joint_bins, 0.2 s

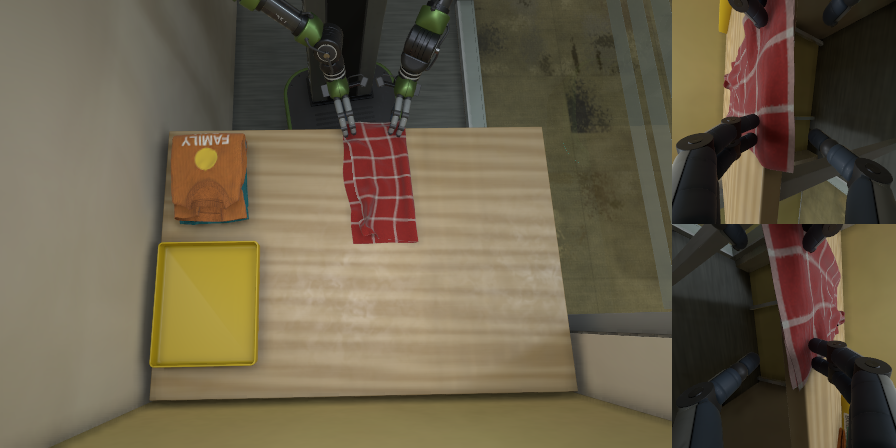R joints -64 -24 82 -22 -43 75, 305 -55 -19, 87 12 -48, 49 -7 87, 54, tips 0 -35 146, 12 35 147, -12 37 147. L joints -36 -27 84 2 -34 16, 324 72 -18, 80 -36 -48, -49 7 -87, 54, tips 0 36 145, 12 -35 147, -12 -36 147. Torso joints 758. Base. Camera 820 -185 1093, -22 5 -97, 16 99 1

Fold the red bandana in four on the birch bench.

122 127 129 126 126 135 107 128 128 128 128 128 128 128 127 128 125 126 129 126 129 133 108 128 128 128 128 128 128 128 128 128 128 128 128 128
